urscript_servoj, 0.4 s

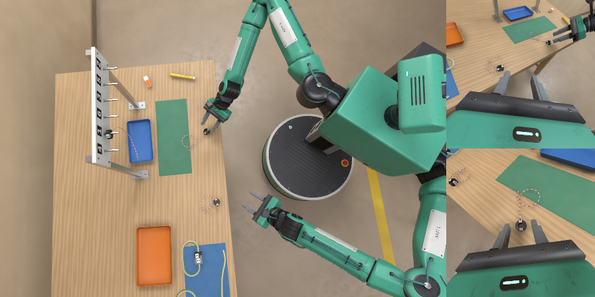R joints 82 125 -116 135 -145 23 45, 334 -540 49, 72 -5 -69, -7 -100 0, 46. L joints 109 7 -118 100 124 -11 159, 506 -216 164, 1 -79 -61, -100 -1 0, 46. Torso joints 582. Camera 568 -289 1261, -15 -11 -98, -58 82 0
servoj([1.4340, 2.1767, -2.0240, 2.3533, -2.5353, 0.4068, 0.7815]) # right
rq_move(149) # right
servoj([1.8945, 0.1140, -2.0611, 1.7422, 2.1704, -0.1881, 2.7671]) # left
rq_move(148) # left
set_torso([0.582])

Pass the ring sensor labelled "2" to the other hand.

servoj([1.5049, 2.1387, -2.0968, 2.3268, -2.5853, 0.4289, 0.8126]) # right
